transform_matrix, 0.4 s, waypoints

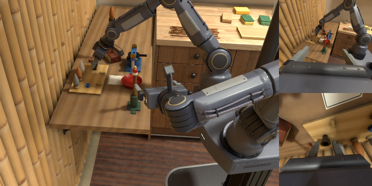R 591 -440 50, 41 -20 -89, 43 91 0, 43. L 420 151 325, 5 -94 -33, -100 -5 -1, 110. Base. Camera 611 853 860, -16 -77 -61, -99 17 4
right matrix: -0.805 0.425 0.414 0.591 0.377 0.905 -0.195 -0.440 -0.458 -0.001 -0.889 0.050; gripper: 0.043
left matrix: 0.011 -0.999 0.051 0.420 -0.327 -0.052 -0.944 0.151 0.945 -0.006 -0.327 0.325; gripper: 0.110
base: 0.000 0.000 0.000

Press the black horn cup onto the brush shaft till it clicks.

right matrix: -0.805 0.425 0.415 0.593 0.377 0.905 -0.195 -0.441 -0.459 -0.001 -0.889 0.040
